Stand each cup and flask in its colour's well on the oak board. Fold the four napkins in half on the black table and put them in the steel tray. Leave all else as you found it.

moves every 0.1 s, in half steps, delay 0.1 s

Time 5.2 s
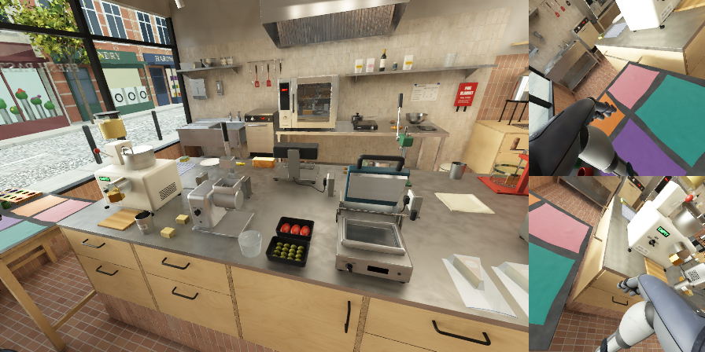C524 R136640475500600500560500580096t515488623i521606624m504606625r487607622l472604602e192587417 L052633526500600500440500420096t515512623i521394624m504394625r487393622l472396602e000587457

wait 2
R495504497499500506500
R487508494498502513500
R480512490496504521500e509510496
R471514487494504530500e514508489
R462516483494506539500e517516488
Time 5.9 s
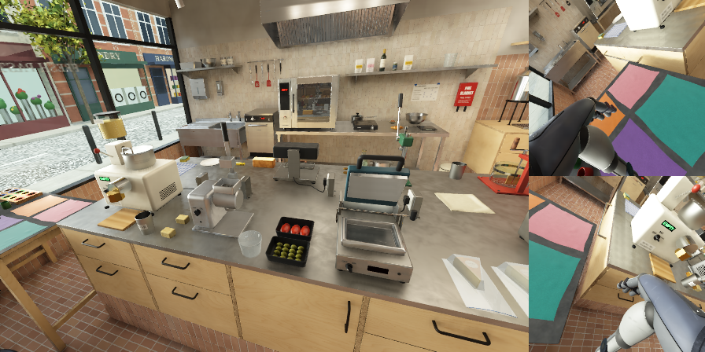C524 R132643474488599498561509579096t515488623i521606624m504606625r487607622l472604602e194589416 L052633526500600500440500420096t515512623i521394624m504394625r487393622l472396602e000587457

R453514478492508547500e521522486
R446510475488512555500e524526483
R439502474484516563500e525532481
R434490471482520571500e530536475
R434474471479526577500e530538472
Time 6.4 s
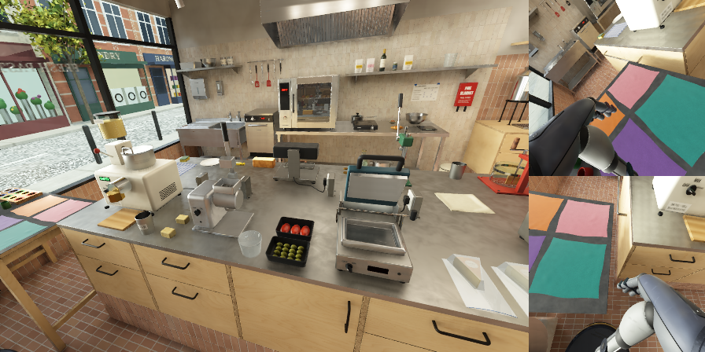C524 R115644467440580492555548568096t515488623i521606624m504606625r487607622l472604602e201597411 L052633526500600500440500420096t515512623i521394624m504394625r487393622l472396602e000587457

R437458473472530582500e528542471
R445442477467534587500e531542464
R456426485463538591500e531548462
R474412494456542596500e530550459
R496404507450544598500e527548455
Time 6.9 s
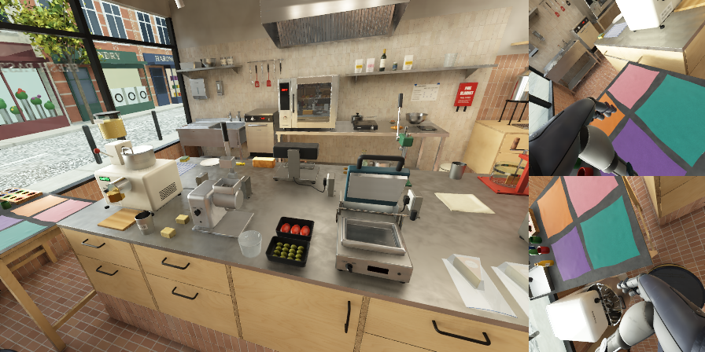C524 R099626462401509506511594534096t515488623i521606624m504606625r487607622l472604602e209609402 L052633526500600500440500420096t515512623i521394624m504394625r487393622l472396602e000586457

R522400518445546600500e524552452 L501500498
R550402530442546603500e525550446
R577410539441546604500e522544444
R601426544437546607500
R621446543436544609500
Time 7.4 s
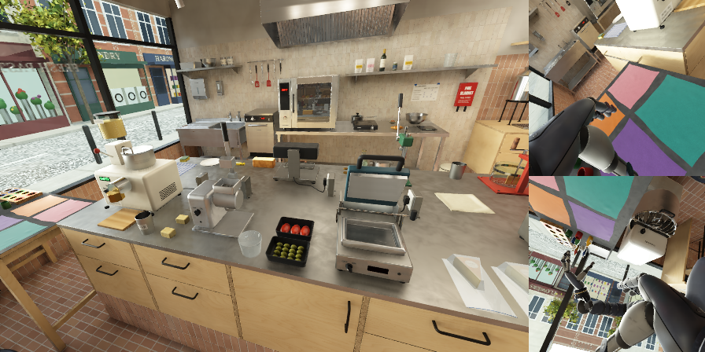C524 R112598471443445561429571497096t515488623i521606624m504606625r487607622l472604602e215620387 L052633526500600500440500420096t515512623i521394624m504394625r487393622l472396602e000587457

R638466541438542610500
R647488532439540608500
R650512522441540607500
R646532509446540607500
R636548497450540604500
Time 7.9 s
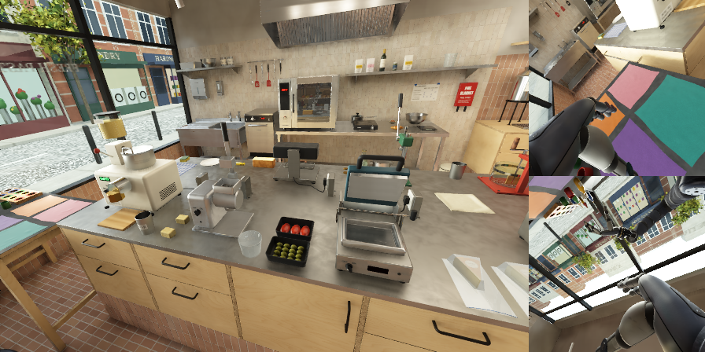C524 R154595482522479595404477517096t515488623i521606624m504606625r487607622l472604602e217629371 L052633526500600500440500420096t515512623i521394624m504394625r487393622l472396602e000587457

R623560483455538598500
R608568472460538592500
R591574461463538587500
R575576453465538579500e495516457
R560572447468536569500
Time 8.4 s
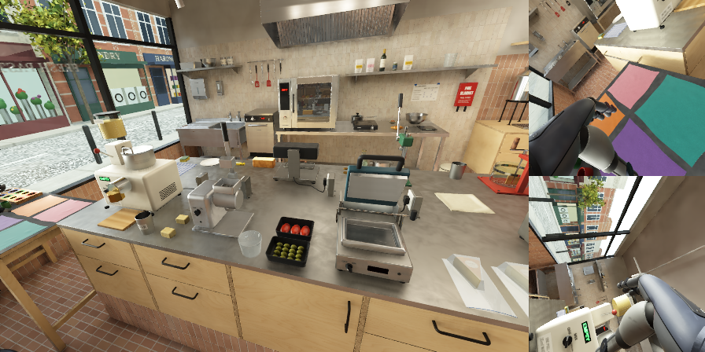C524 R185616474542549577465431563096t515488623i521606624m504606625r487607622l472604602e217633357 L052633526500600500440500420096t515512623i521394624m504394625r487393622l472396602e000587457

R547566447471534562500
R535560448474532552500
R525552450476530544500e498504477
R518542455479526537500e498506481
R513536462484520528500
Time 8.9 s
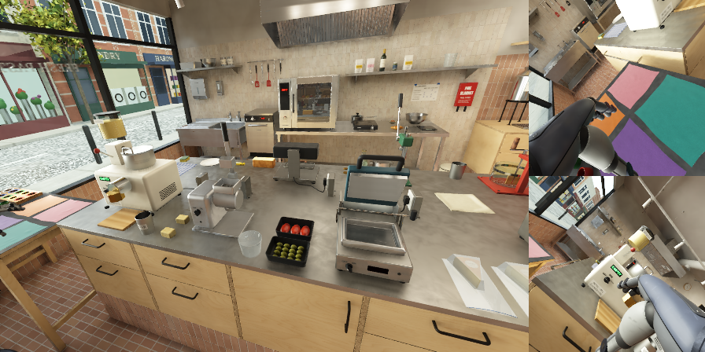C524 R195634459526583549521446581096t515488623i521606624m504606625r487607622l472604602e216634349 L052633526500600500440500420096t515512623i521394624m504394625r487393622l472396602e000587457

R509526469487516521500
R505518478490512515500
R502510487494506508500
R500504496498502504500
hold
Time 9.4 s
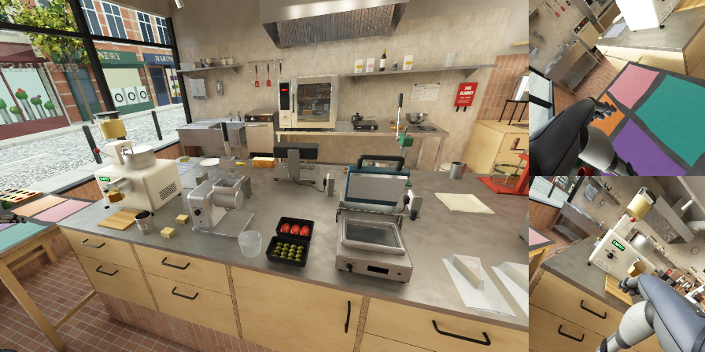C524 R197640452518591538538458582096t515488623i521606624m504606625r487607622l472604602e216633346 L052633526500600500440500420096t515512623i521394624m504394625r487393622l472396602e000587457

hold
hold
L503502499
L509510500500502500500
L521518499501504503500e503522524
L534528499501506503500e506536537
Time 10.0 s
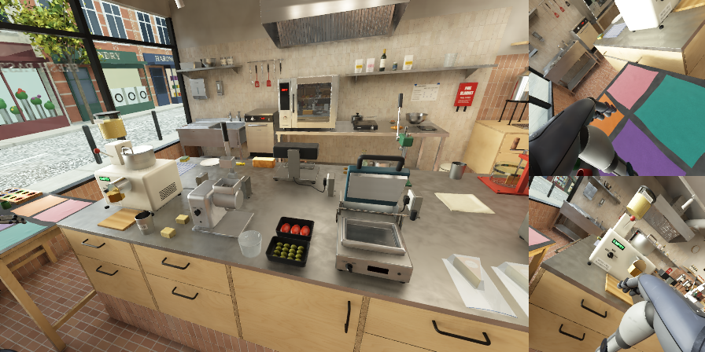C524 R197640452518591539538458582096t515488623i521606624m504606625r487607622l472604602e216633346 L055635526499600500439500421096t515512623i521394624m504394625r487393622l472396602e000589459

L547534499502508501500e511544546
L558538496504508502500e517554556
L571538493507510499500e527562563
L581536490510510498500e533564564
L592530486512510495500
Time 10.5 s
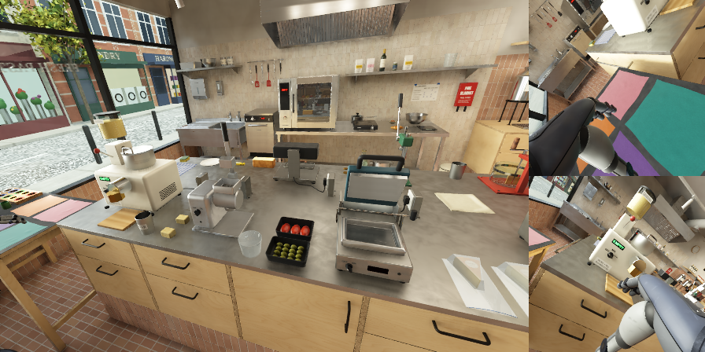C524 R197640452518591538538458582096t515488623i521606624m504606625r487607622l472604602e216633346 L072645525499600505432503426096t515512623i521394624m504394625r487393622l472396602e000604475

L599522481513510491500
L604510476515510488500e561572562
L604500472517510484500e566564556
L601490468516508481500e567558549
L595482463514506480500
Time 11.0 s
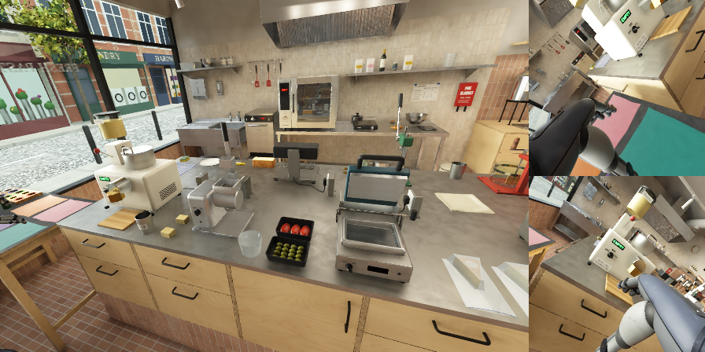C524 R197640452518591538538458582096t515488623i521606624m504606625r487607622l472604602e216634346 L101647519512597519428522434096t515512623i521394624m504394625r487393622l472396602e000623492

L583476464513506478500
L569476465511504479500
L554478469509504482500
L539480475505504485500
L523486485503502490500
